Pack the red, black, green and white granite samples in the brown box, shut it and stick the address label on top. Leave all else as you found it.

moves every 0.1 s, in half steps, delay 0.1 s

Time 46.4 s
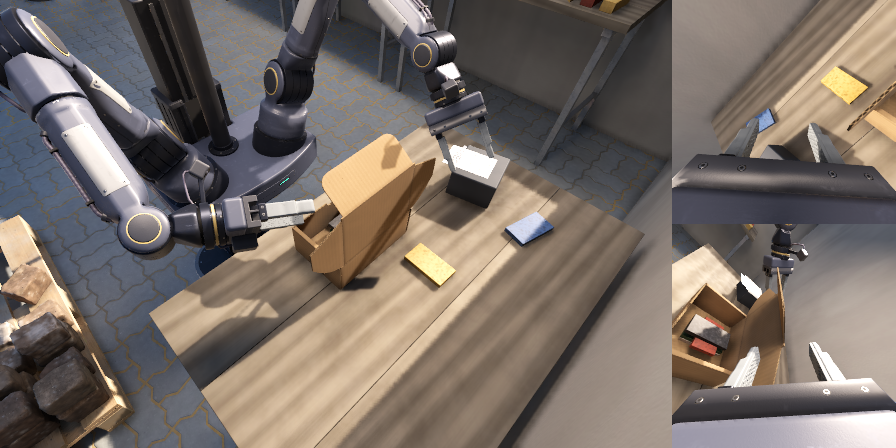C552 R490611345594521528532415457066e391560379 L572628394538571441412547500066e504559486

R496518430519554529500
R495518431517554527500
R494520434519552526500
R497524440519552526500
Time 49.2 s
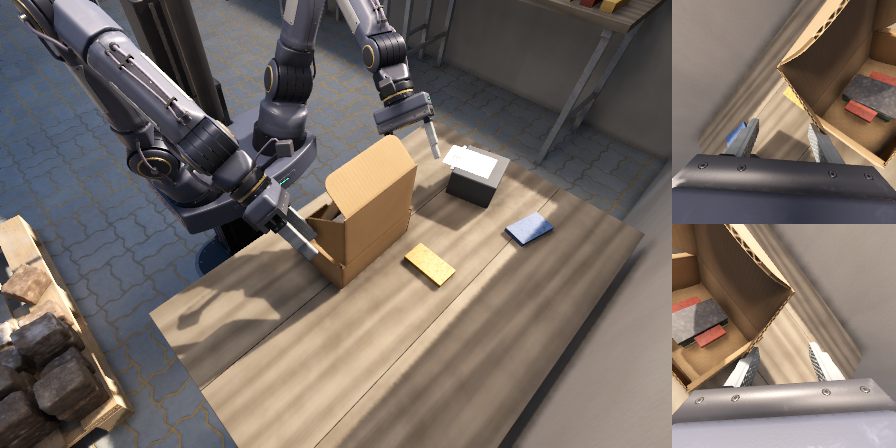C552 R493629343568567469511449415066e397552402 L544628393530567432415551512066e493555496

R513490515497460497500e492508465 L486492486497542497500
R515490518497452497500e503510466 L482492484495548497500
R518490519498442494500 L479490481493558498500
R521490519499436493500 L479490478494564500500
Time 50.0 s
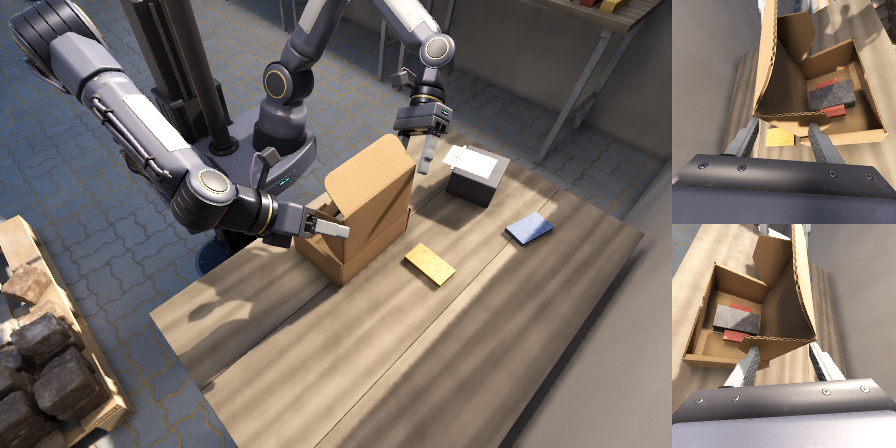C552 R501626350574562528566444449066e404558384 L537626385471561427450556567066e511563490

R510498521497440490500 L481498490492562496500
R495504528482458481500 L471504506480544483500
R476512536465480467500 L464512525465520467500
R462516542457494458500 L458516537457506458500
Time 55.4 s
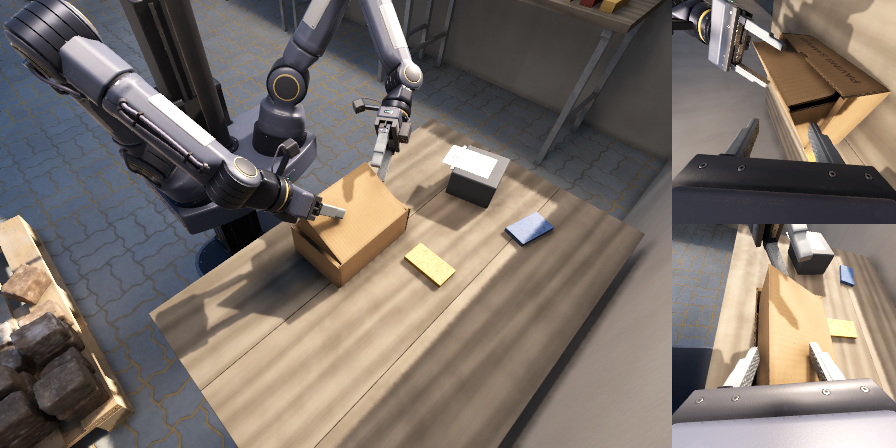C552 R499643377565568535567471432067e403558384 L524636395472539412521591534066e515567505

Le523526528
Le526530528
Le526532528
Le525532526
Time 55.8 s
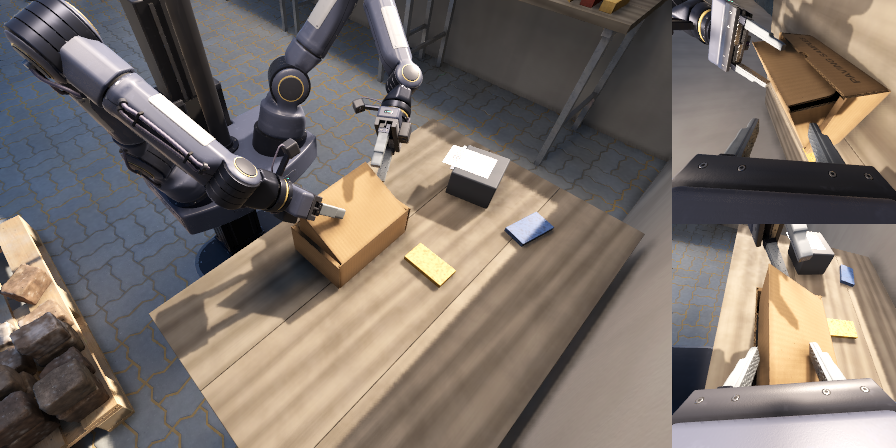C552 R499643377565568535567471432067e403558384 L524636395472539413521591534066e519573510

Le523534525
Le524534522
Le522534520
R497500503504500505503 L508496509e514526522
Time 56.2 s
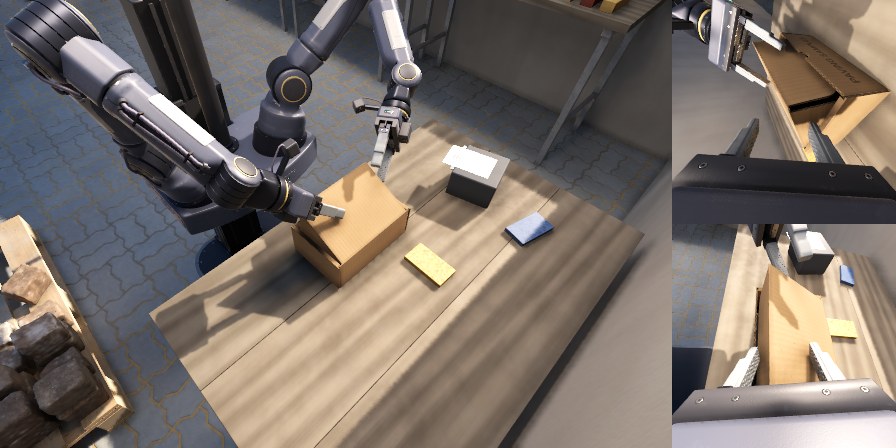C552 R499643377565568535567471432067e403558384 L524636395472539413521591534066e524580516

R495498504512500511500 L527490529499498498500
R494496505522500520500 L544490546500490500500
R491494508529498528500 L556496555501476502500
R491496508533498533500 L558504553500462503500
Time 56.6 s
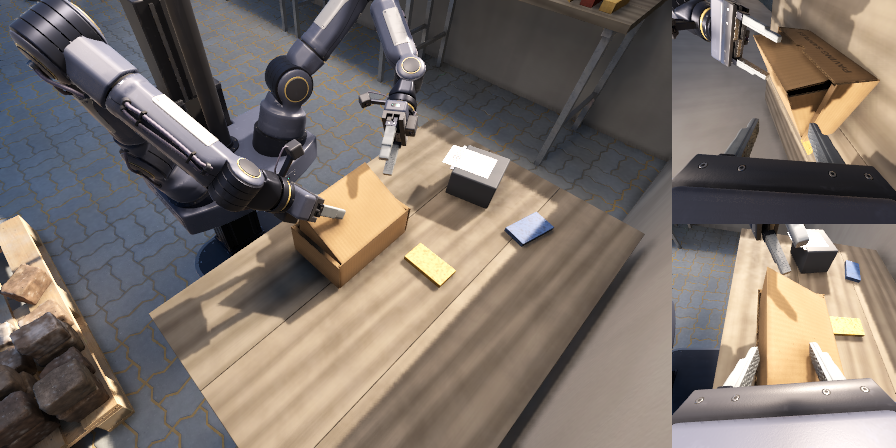C552 R499642377560569540569481430067e405558384 L530635401475539412520591535066e523582522

R492498509533500533500 L556510552498448504500e461506556
R494506508527500529500 L554514549498440504500e468516555
R492514506521500522500 L553516547500438506500
R491522505516500516500 L551518549501436504500
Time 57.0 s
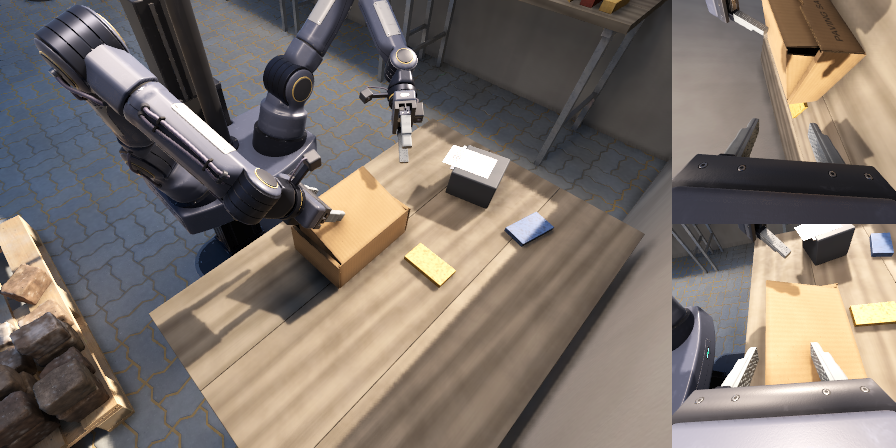C552 R498642378545570555570511429070e413561381 L542637412506539408505592539066e515583533

R491526505512500511500 L550518550501436504500
R494522505508500506500 L549518553498438504500e509538524
R495512504504500505500 L549518553498438504500e521532509
R496492501 L546516552500438503500e528520493
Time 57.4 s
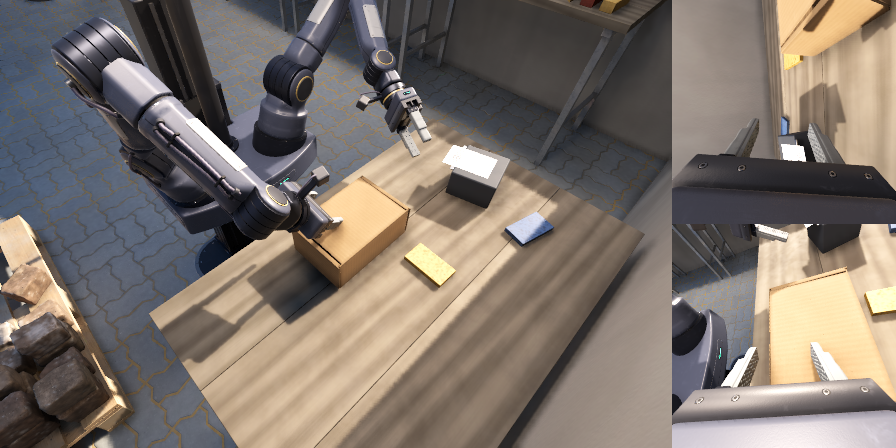C552 R497646379539569561568523431070e418563378 L553641422545540420483592536066e514589541

R493464495500500500500 L542516551501440504500e532508476
R489444478495500494500 L536512543501450504500
R480440451488500489500 L524508532501464502500
R472442427483500483500 L515504521500476500500
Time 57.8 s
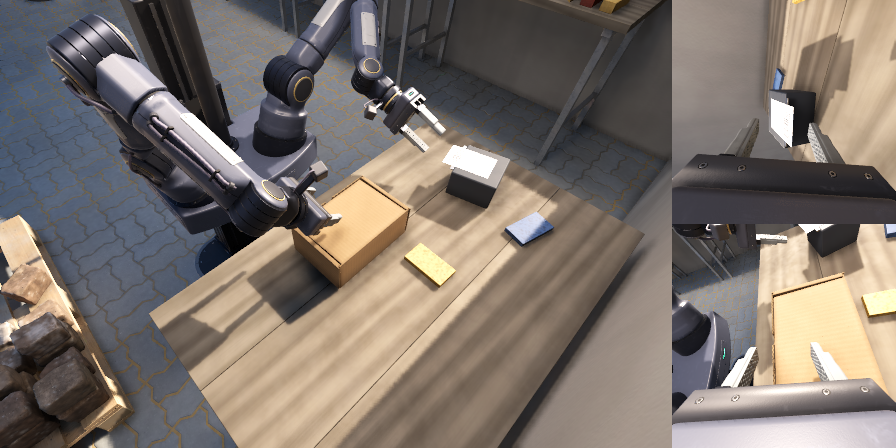C552 R496641377540569561568522430070e415562380 L563645433572542445467591525066e519592538

R468446415480500480500 L505502509
R468452418482500481500
R474462435486498486500
R484476459489500491500
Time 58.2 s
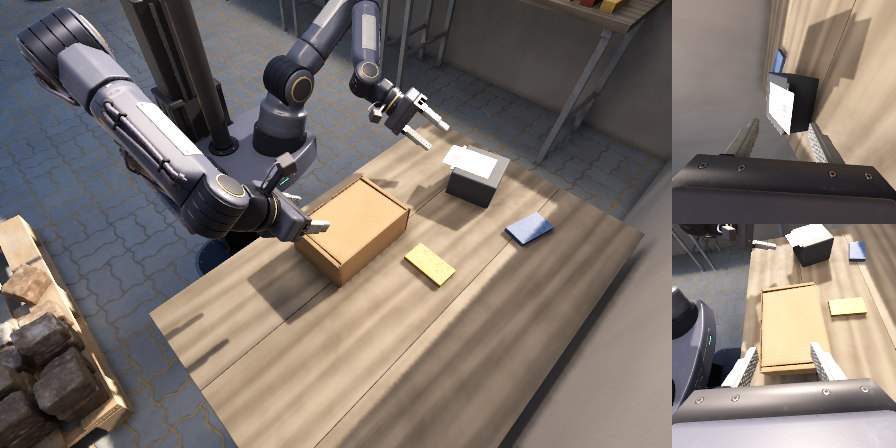C552 R490629361549570551570503429070e406560380 L565646435577542453464591522066e521592535

R492490484
R496498495499500498500
hold
R498500501
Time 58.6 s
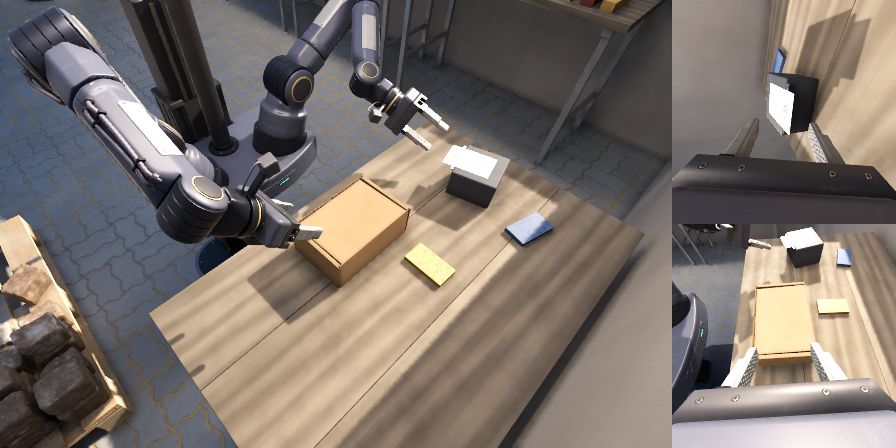C552 R488626355552571548570497429070e405560379 L565646435577542453464591522066e521592535

hold
L500498500500500500464
L512506493
L526516484
L531518481
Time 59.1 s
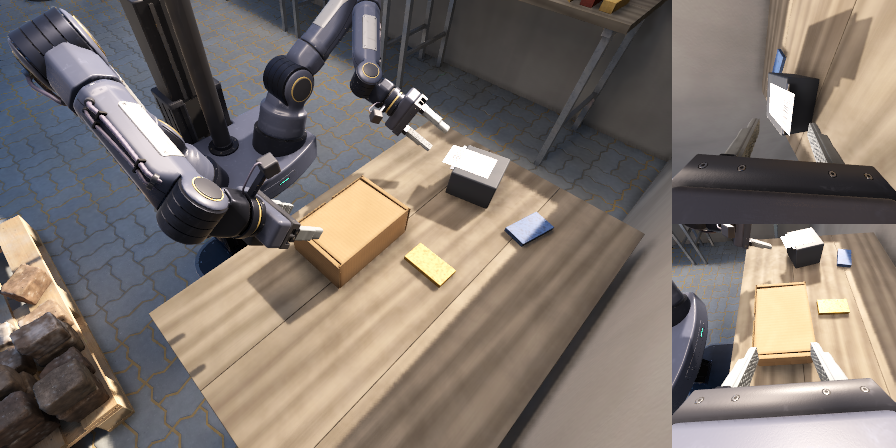C552 R488626355552571548570497429070e405560379 L566646435577542453464591522058e522592535

R498498501 L528516484
L524514485
L521512485e524524488
L515506490e516516494
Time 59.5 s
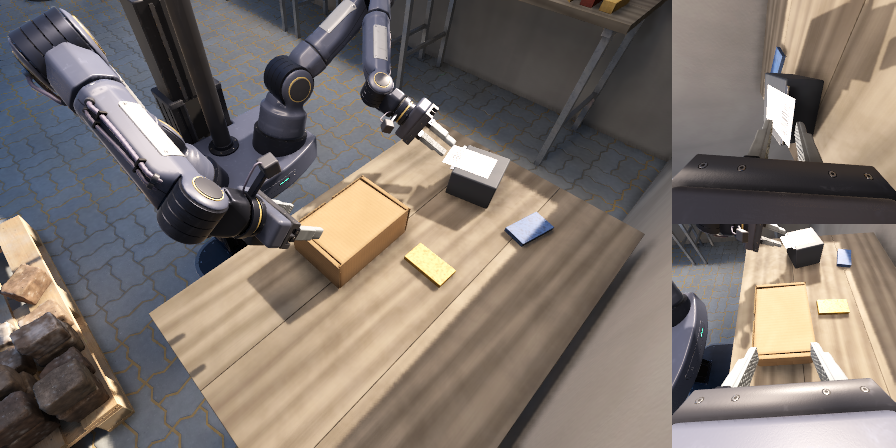C552 R488626355552571548570497429070e405560379 L573651431577542453464591522030e529597531

Le506506498
hold
hold
hold
hold
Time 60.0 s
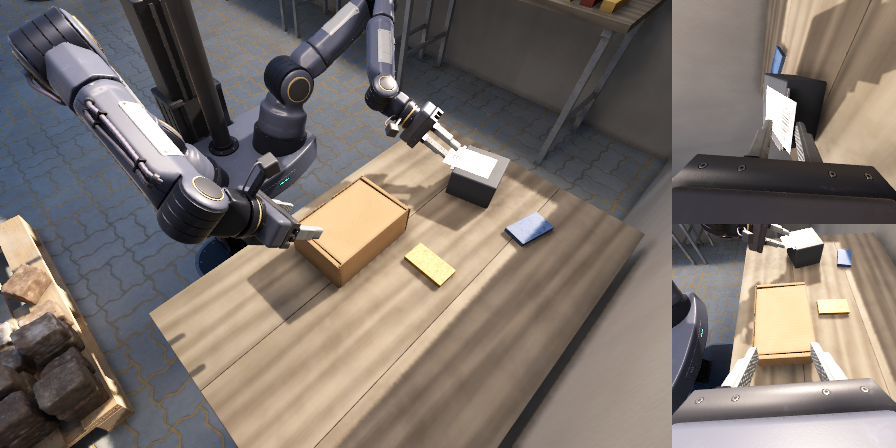C552 R488626355552571548570497429070e405560379 L575652429577542453464591522030e530599530

R497500500500500500460 L498498501500500500470
R497500500500500500460
R498498501500500500460
R498498501 L497498500
hold
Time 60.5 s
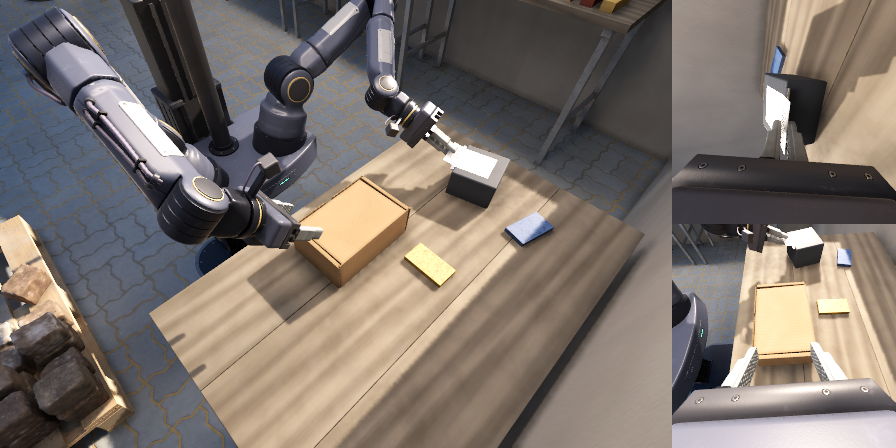C552 R488626355552571548570497429065e405560379 L575652429577542453464591522002e530599531

R497500500500500500468
hold
hold
hold
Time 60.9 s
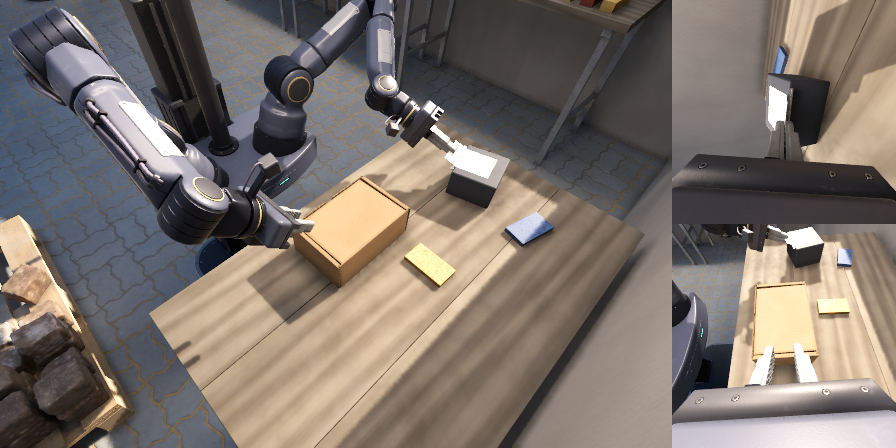C552 R488626355552571548570497429026e405560379 L575651429578541452465591521000e531600531

R498498501
L496498501
L496484501
L499470498
L503462497
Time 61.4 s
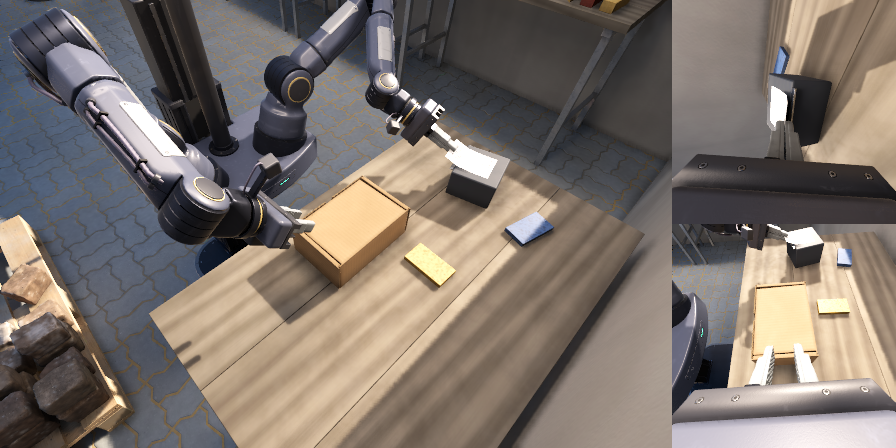C552 R488626355552571548570497429026e405560379 L575649429578542453464591522000e529598530

L506458495e481468495
L508456494e481468495
L506448495e472460495
L502434496500502500500e459450498
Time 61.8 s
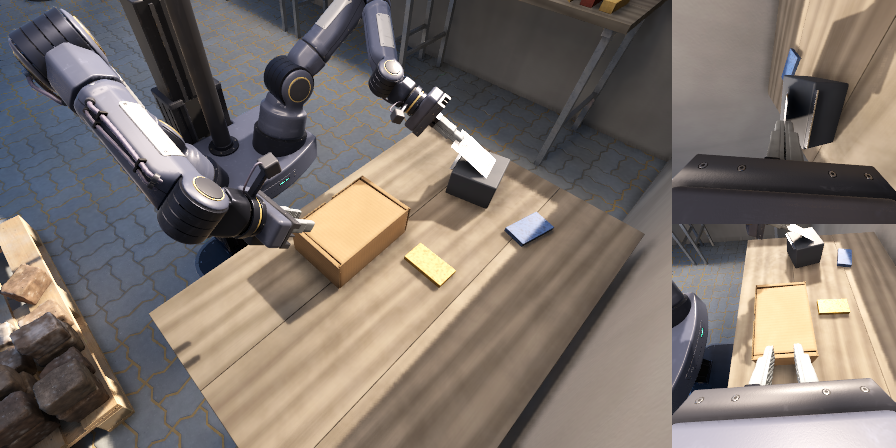C552 R488626355552571548570497429026e405560379 L577640428577542453464591522000e525590529

L488430489500512500500e452452501
L471436472500528500500e453460506
L457450455500540500500e458470506
L448464447500548500500e466474500
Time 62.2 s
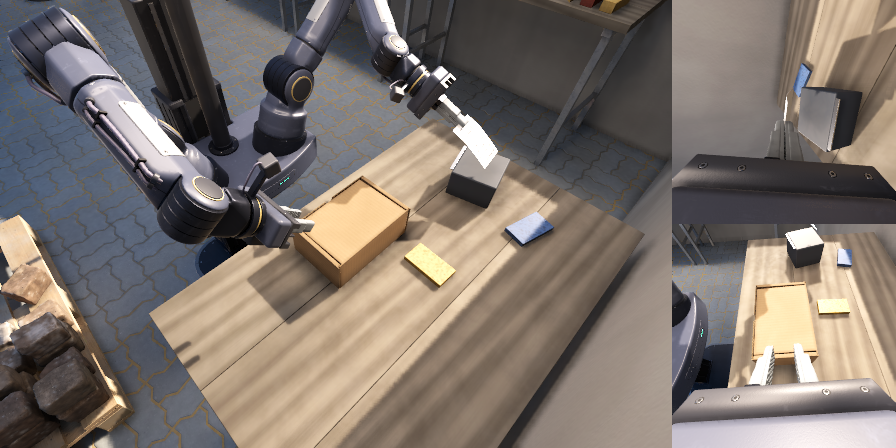C552 R488626355552571548570497429026e405560379 L574627424570543443467590527000e515580530

L445480450500548500500
L451488457500544500500e473470483
L458494465499536498500e495492491
L458494465499536498500e544548521
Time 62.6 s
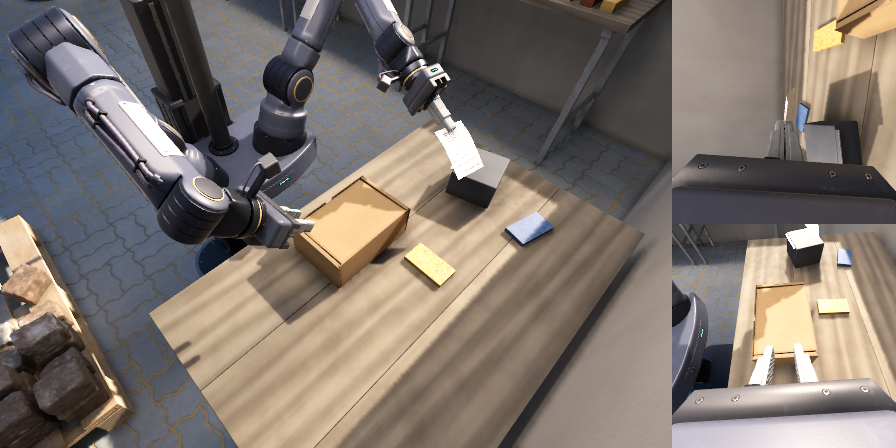C552 R488626355552571548570497429026e405560379 L563623413548543423477590536000e508574528

L445500460500544500500e597616541
L433508454500552500500e625662531
L428510451500556500500
L429508453502554499500
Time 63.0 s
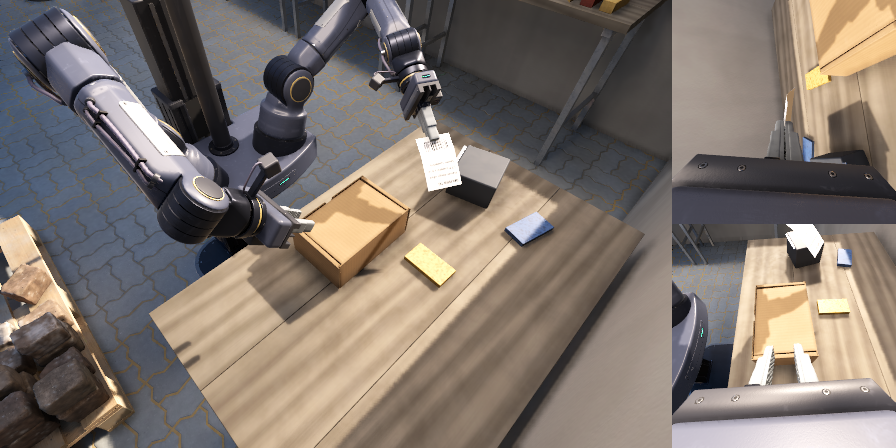C552 R488626355552571548570497429026e405560379 L552623405521542412490591541000e524594534

L427506454502554499500
L430508457500552500500
L431508458500552500500
L430506457499554498500
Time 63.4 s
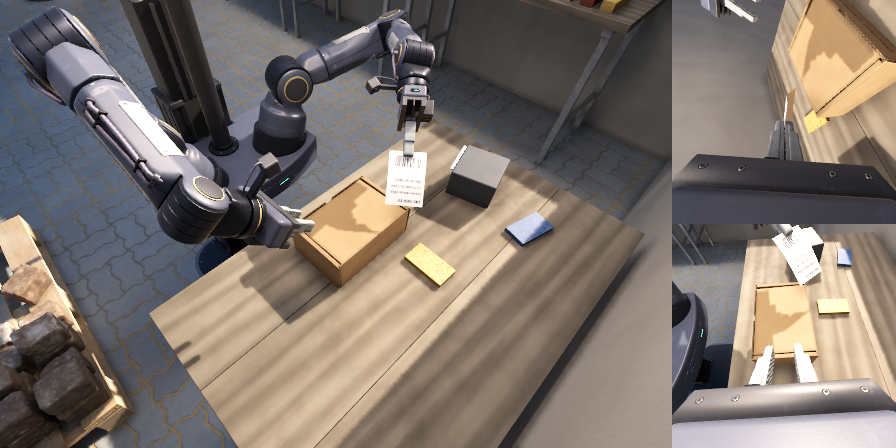C552 R488626355552571548570497429026e405560379 L537625395485542411507591542000e542620524

L431506458499554498500
L431506461500552500500
L435506466500550500500
L443506469500544500500
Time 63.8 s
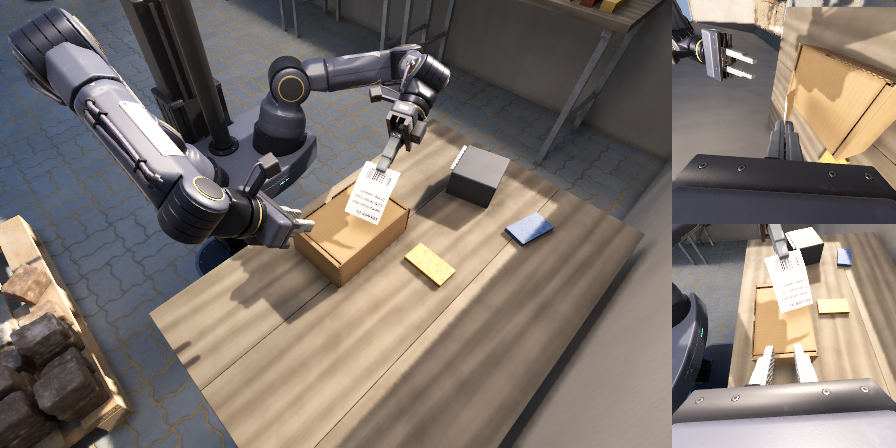C552 R488626355552571548570497429026e405560379 L522627386452542423522591536000e551633505

L455504475500534500500
L469502484500522500500
L486500496500510500500
hold
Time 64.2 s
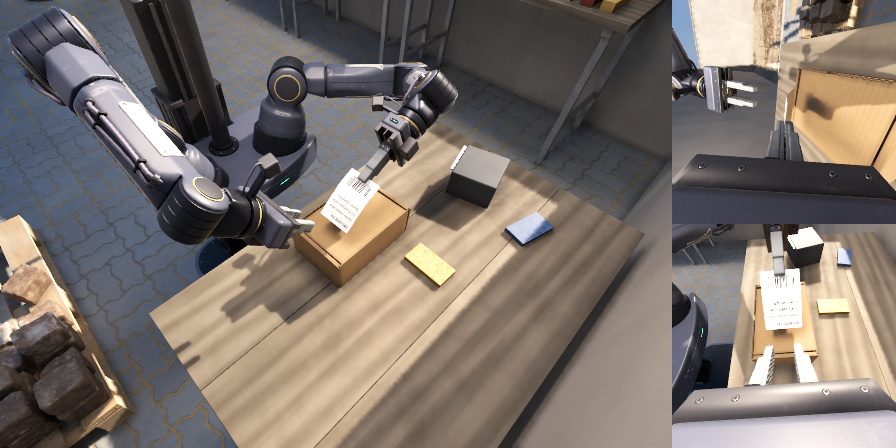C552 R488626355552571548570497429026e405560379 L514628381435542436530591530000e552638489

hold
hold
L500518500
L500538500502502499500
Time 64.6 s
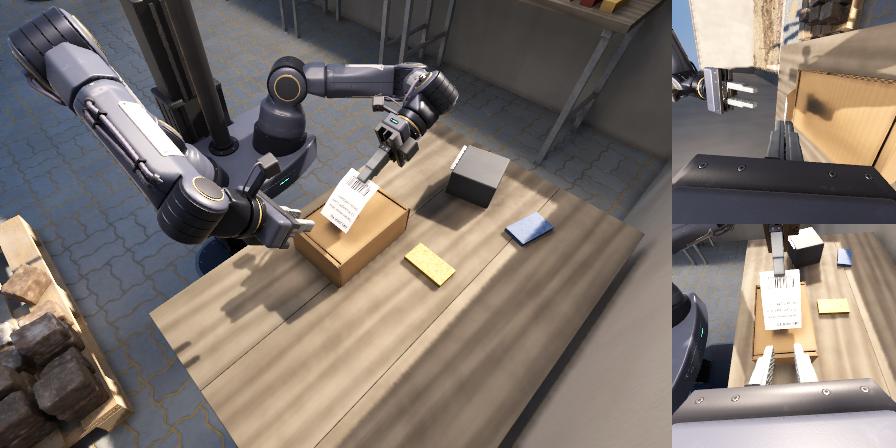C552 R488626355552571548570497429026e405560379 L514628381435542436530591529000e553638489

L500542500
L501536502
L504532505
L505530509
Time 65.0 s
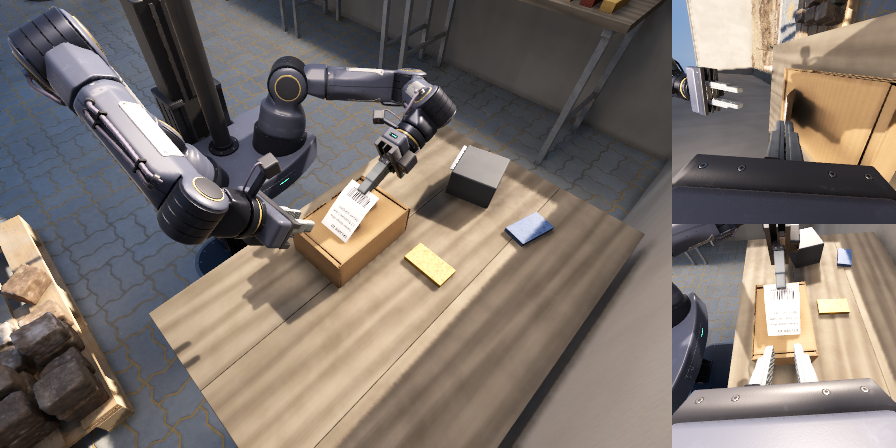C552 R488626355552571548570497429026e405560379 L515637381435542437530591530000e552643489

L506528510
L509528511e497514515
L509528511
L508524509
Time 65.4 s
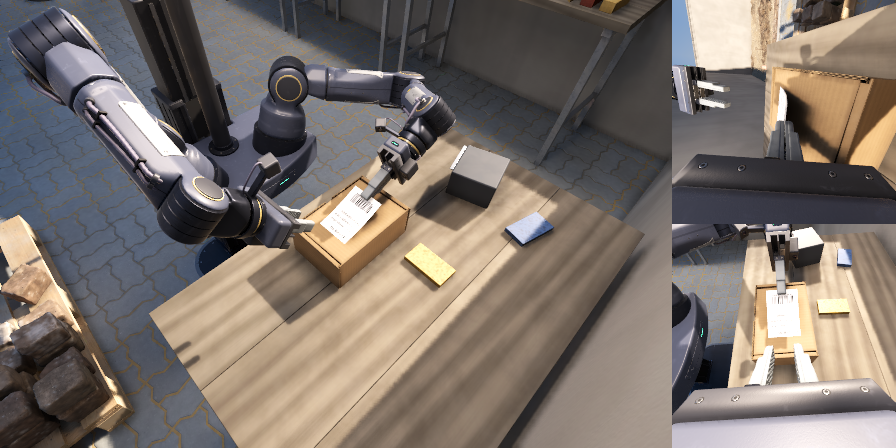C552 R488626355552571548570497429026e405560379 L517643383435542437530591530000e552647492

L504514507
hold
hold
hold
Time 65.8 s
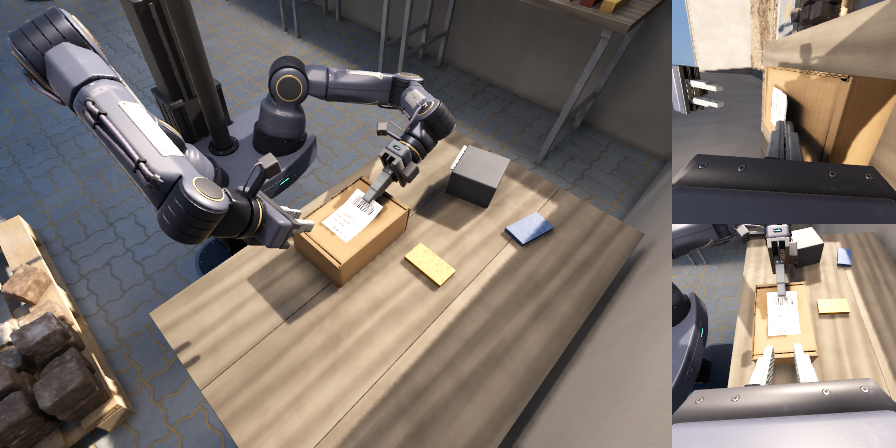C552 R488626355552571548570497429026e405560379 L518646384435542437530591530000e551649494

L498498501500500500513
hold
hold
hold
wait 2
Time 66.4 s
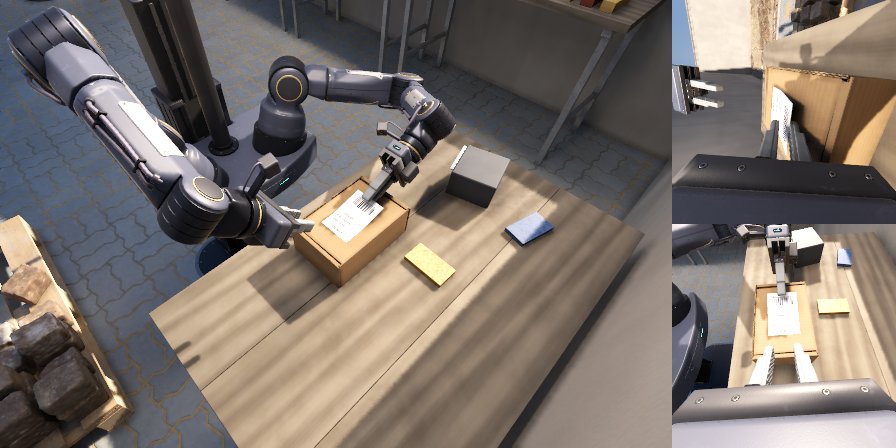C552 R488626355552571548570497429026e405560379 L518646384435542437530591530013e551649494

R509504511 L505498506
R529514531 L514498517
R549524553 L522498523
R565530568 L525498526
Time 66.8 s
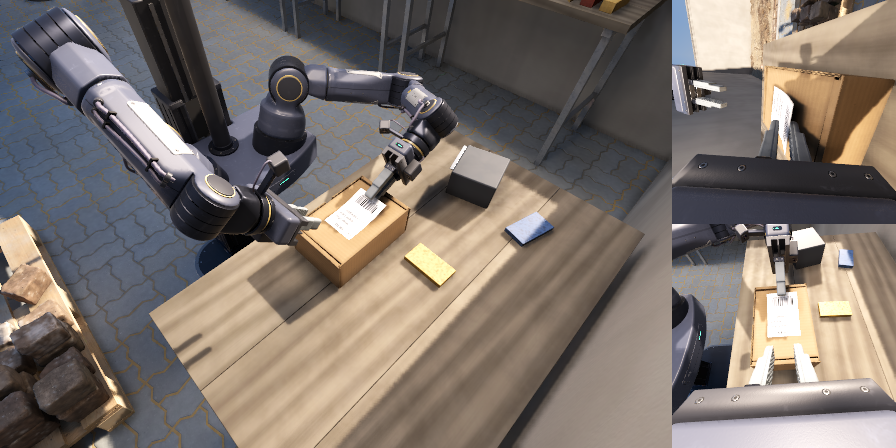C552 R492628359552571548570497429026e406560380 L520646386435542437530591530013e551649495

R573534575 L521500522
R574536573 L511508517
R572536570499502498500 L504510507
R570534572
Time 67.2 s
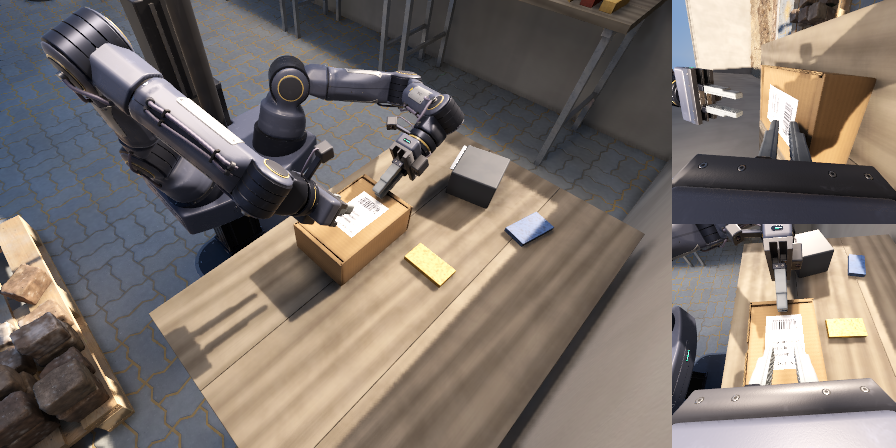C552 R508636374551571548570497429026e414561381 L524647390435542437530591530013e550650499

R559538561
R539544540
R518542521
R505536509
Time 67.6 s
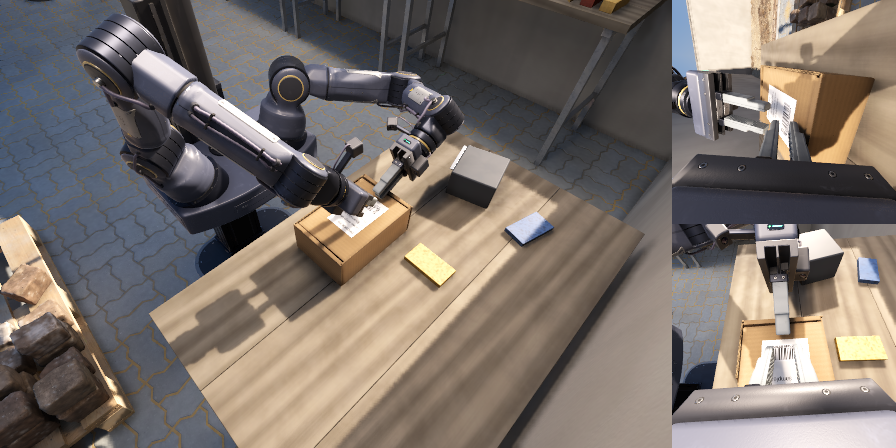C552 R519645385552571548570497429026e424564382 L524647390435542437530591529013e550651499

R491522492
R471508475
R455500459e479496491
R450500453
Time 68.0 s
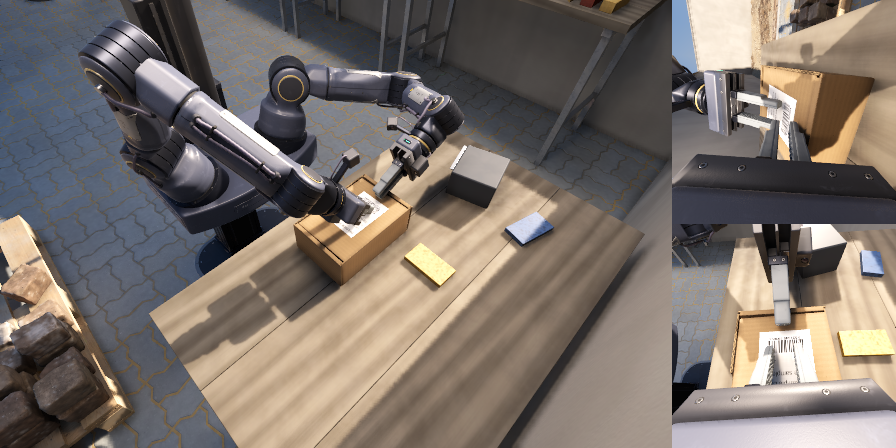C552 R516649383552570548570497428026e425565380 L524647390435542437530591529012e550651499

R450500453
R450500453
R451500455
R455500459
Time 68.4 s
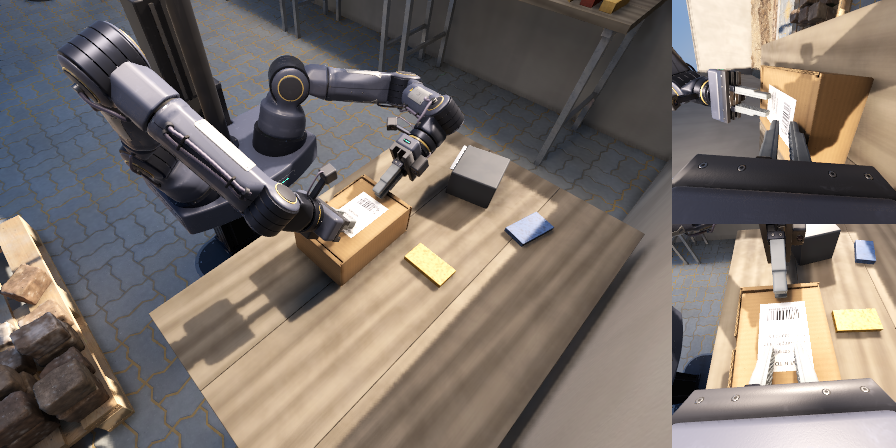C552 R506649373552570548570497428026e420564378 L524647390435542437530591529012e550651499

R465490467
R476472478
R484460487 L501494502
R488464492 L504482505
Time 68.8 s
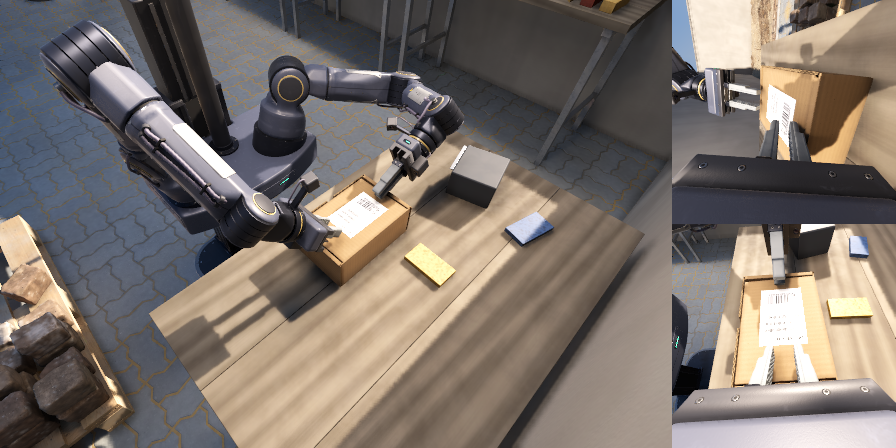C552 R500646367552571548570497428026e415563377 L524647390435542437530591529013e550651499

R492472494 L504474505
L501474504499500498500
L500480503
hold
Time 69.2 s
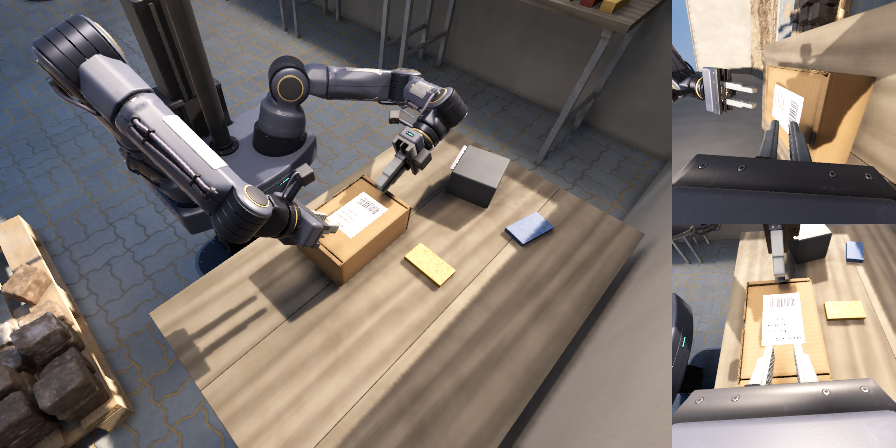C552 R499641365552571548570497428026e412562378 L525642391435542437531591529013e551648499

hold
hold
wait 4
R484478487500500500540 L506476510500500500540
R470456473500500500540 L518452521500500500540
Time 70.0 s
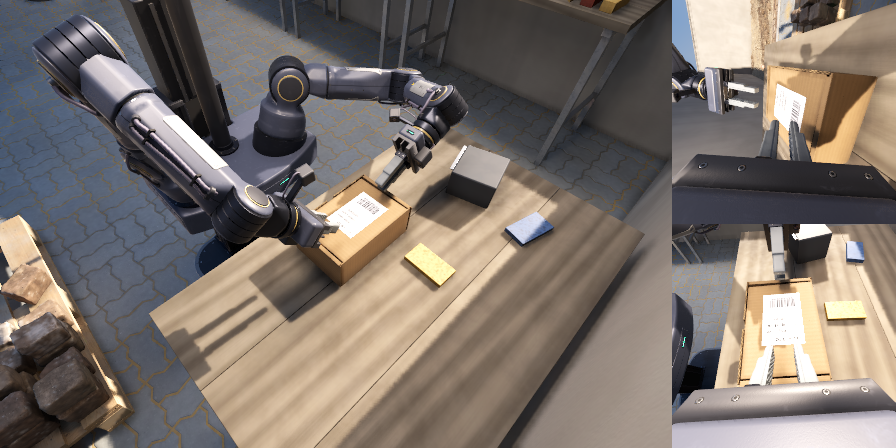C552 R499641366552571548570497428026e412562378 L525642391435542437530591529013e551648499

R457436461500500500540 L529430531500500500540
R453428456500500500539 L534420534500500500540
R450424453 L535416536500500500540
R453430459 L531422534500500500539
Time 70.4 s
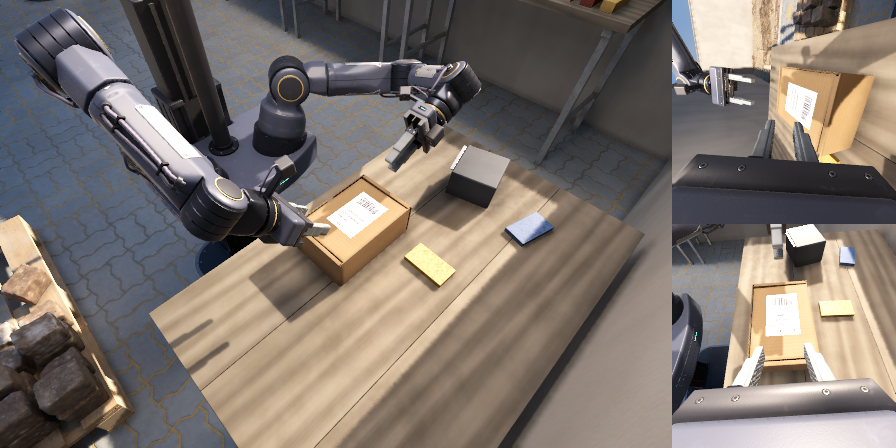C552 R491629358552571548570497428060e406560379 L531629397435542437530591529031e551640501

R462444467 L526438528
R472460476 L517456520
R485478489 L508476509
R495492497
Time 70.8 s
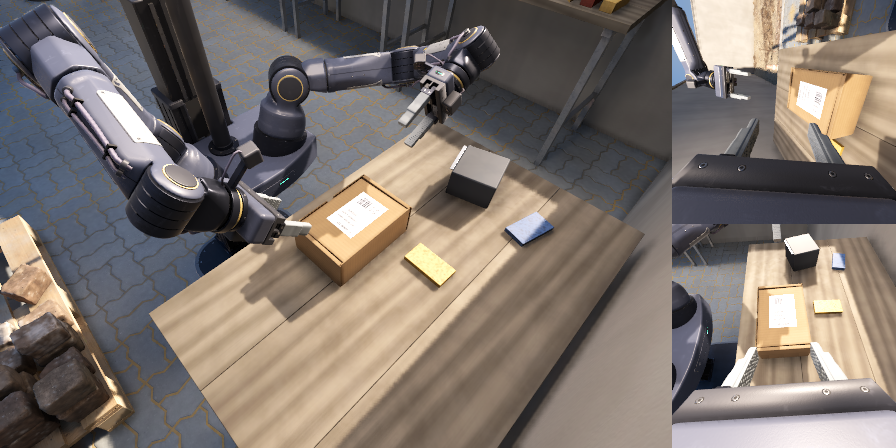C552 R483617350552571548570497428070e401559380 L537615403435542437530591529070e551633501

L498498501
hold
hold
hold
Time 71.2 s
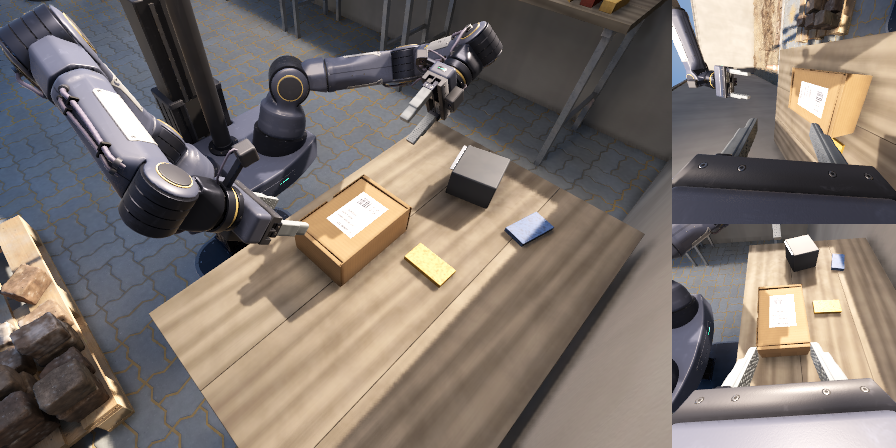C552 R483616350552571548570497428070e401559380 L538614403435542437530591529070e551632501

hold
hold
hold
hold
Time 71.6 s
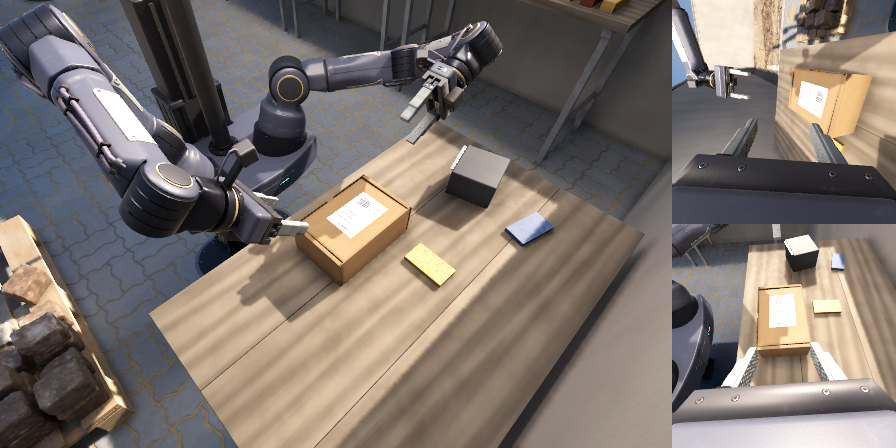C552 R483616350552571548570497428070e401559380 L538614403435542437530591529070e551632501

done
